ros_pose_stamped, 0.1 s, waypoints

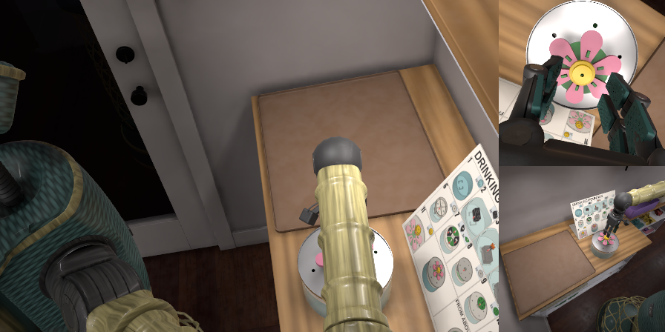R 516 -374 208, 0 1 -100, 43 90 1, 56. Base. Camera 90 -832 1142, 33 59 -74, 76 -63 -16
pose: {position: {x: 0.5163, y: -0.3736, z: 0.2078}, orientation: {x: 0.221, y: 0.975, z: 0.003, w: 0.000}}
gripper: {position: 0.0557}
base: {forward: 0.0000, left: 0.0000, turn_left: 0.000}

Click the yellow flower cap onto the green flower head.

pose: {position: {x: 0.5038, y: -0.3736, z: 0.2364}, orientation: {x: 0.225, y: 0.974, z: 0.003, w: 0.002}}
gripper: {position: 0.0956}
base: {forward: -0.0011, left: 0.0000, turn_left: 0.000}
